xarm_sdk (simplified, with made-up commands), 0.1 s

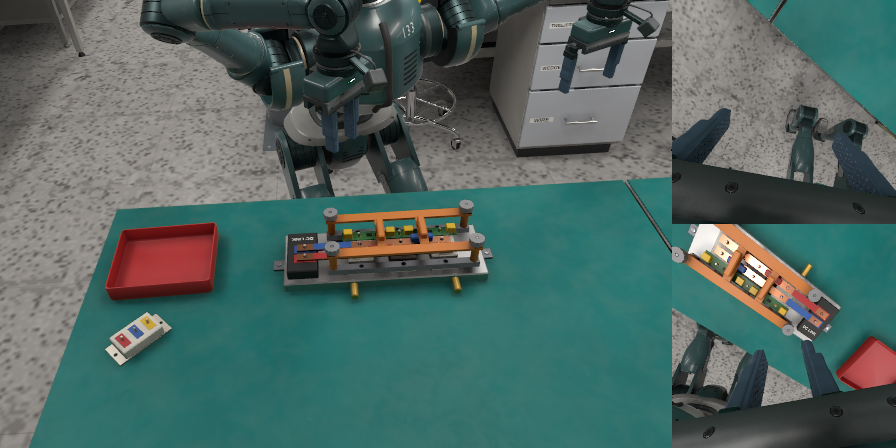R 421 -222 264, 0 1 -100, 46 -89 0, 37. L 360 341 198, 0 -1 -100, 8 -100 1, 110. Base. Camera 1143 -520 780, -69 27 -67, 40 92 -4
right.set_servo_cartesian([420.7, -222.1, 264.3, -179.8, -0.4, 27.5])
right.set_gripper_position(289)
left.set_servo_cartesian([359.8, 340.5, 198.1, 179.5, 0.1, 4.5])
left.set_gripper_position(850)
base.move(0.0, 0.0, 0.0)

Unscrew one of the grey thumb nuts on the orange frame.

right.set_servo_cartesian([418.5, -222.3, 258.3, -179.5, 0.1, -0.5])
left.set_servo_cartesian([360.0, 340.3, 198.0, 179.5, 0.2, 4.5])
